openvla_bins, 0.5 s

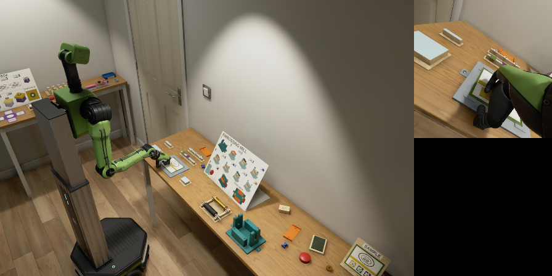R -290 184 2200, -2 79 62, 79 -37 50, 18, tips 17 23 106, 17 70 106, 7 43 74, -10 40 66. Base. Camera 1390, -2 -83 -56

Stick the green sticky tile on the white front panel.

164 90 142 130 129 126 58 127 126 128 128 129 128 128 128 128 128 128 128 128 128 128
